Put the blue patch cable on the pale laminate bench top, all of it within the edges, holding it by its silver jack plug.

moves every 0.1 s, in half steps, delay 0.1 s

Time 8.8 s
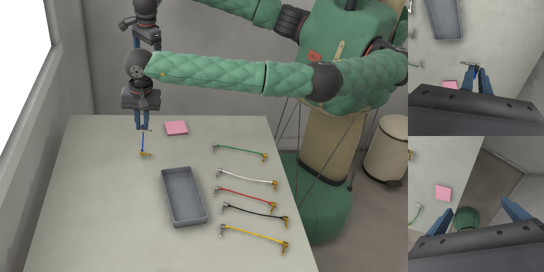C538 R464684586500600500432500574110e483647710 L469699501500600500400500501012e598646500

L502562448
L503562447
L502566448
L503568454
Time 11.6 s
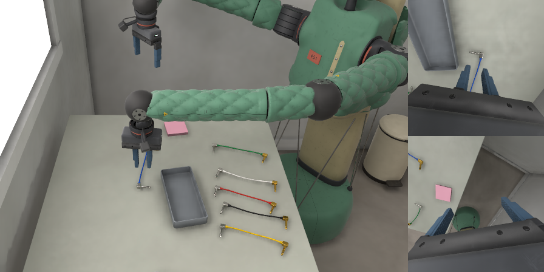C538 R465684586500600500432500574110e484647710 L473716482500600500400500502026e601655495

L536466516
L523482510
hold
hold
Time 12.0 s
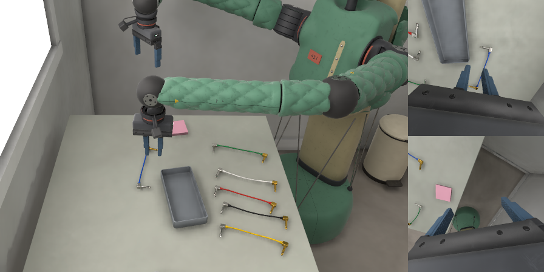C538 R465684586500600500432500574110e484647710 L480708486500600500400500502026e608649490

R504496501
hold
hold
R503496500
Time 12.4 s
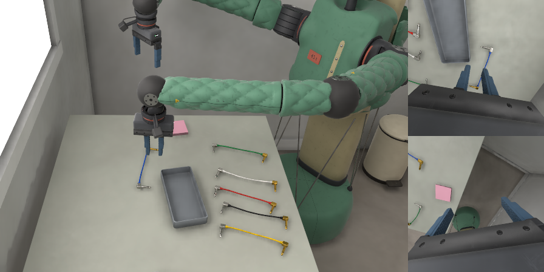C538 R465684586500600500432500574110e483647710 L480708486500600500400500501026e608649489

hold
hold
hold
hold
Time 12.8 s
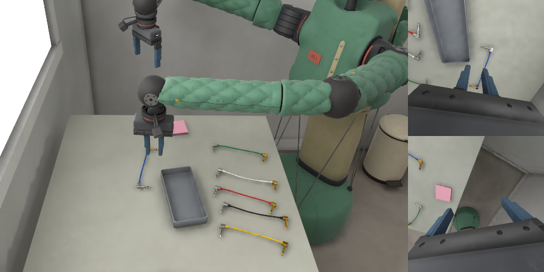C538 R464684586500600500432500574110e484647710 L480708486500600500400500501026e608649489

hold
hold
hold
hold
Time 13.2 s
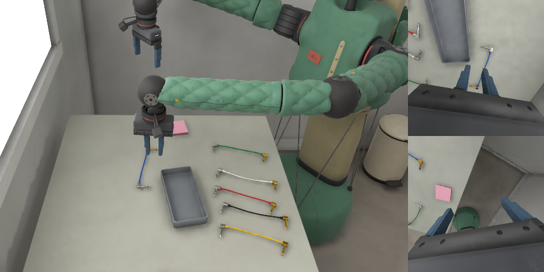C538 R464684586500600500432500574110e484647710 L480708486500600500400500502026e608649489

done
